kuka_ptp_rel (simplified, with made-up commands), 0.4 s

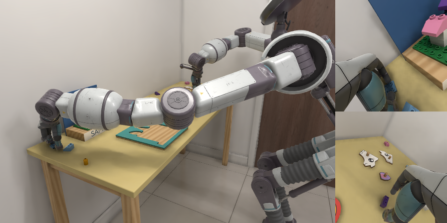R joints 140 46 -115 116 -108 103 -34, 685 -262 53, -1 1 -100, 22 -98 -1, 29, tips 22 24 154, 22 92 155, 9 55 93. L joints 99 47 -34 36 72 -63 -37, 928 694 0, 1 0 -100, -98 18 -1, 13, tips 24 -34 134, 26 -81 135, 8 -54 93. Torso joints 281. Base. Camera 92 1189 461, 46 -82 -34, -87 -49 -1

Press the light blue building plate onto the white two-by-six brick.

R: GRIP(28.8)
L: PTP_REL {A1 0.26, A2 0.24, A3 -0.02, A4 0.58, A5 -0.19, A6 -0.49, A7 0.50}
L: GRIP(9.5)
L: SET_thumb({thumb_x 0.0, thumb_y -1.0, thumb_z -0.6})
L: SET_index({index_x 0.1, index_y 2.8, index_z -1.2})
L: SET_middle({middle_x 0.0, middle_y -0.2, middle_z -6.2})
